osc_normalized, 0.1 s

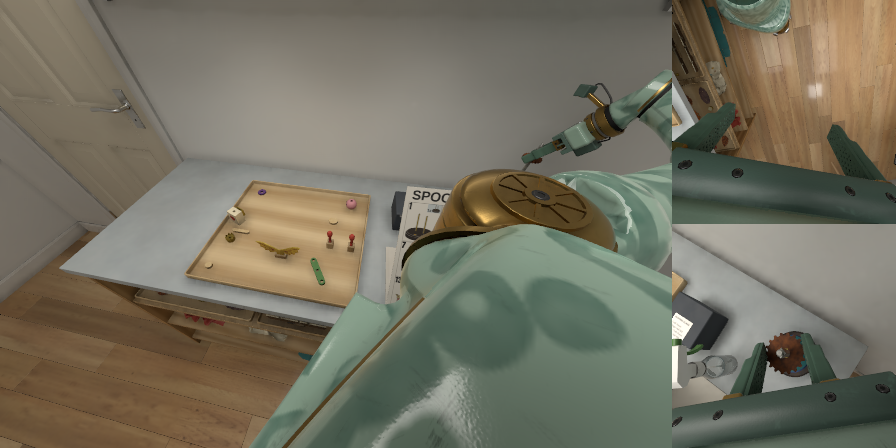R -13 -814 225, 51 -20 -84, -36 -93 0, 41. L 349 264 326, 0 0 -100, 0 100 0, 110. Base. Head -55 48. Camera 112 -65 551, 38 -55 -74, -82 -57 0

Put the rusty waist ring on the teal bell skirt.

[0.002, -0.003, -0.086, 0.000, 0.000, 0.000, 0.37, 0.000, 0.000, 0.000, 0.000, 0.000, 0.000, -1.00, 0.000, 0.000, 0.000, 0.000, 0.000]
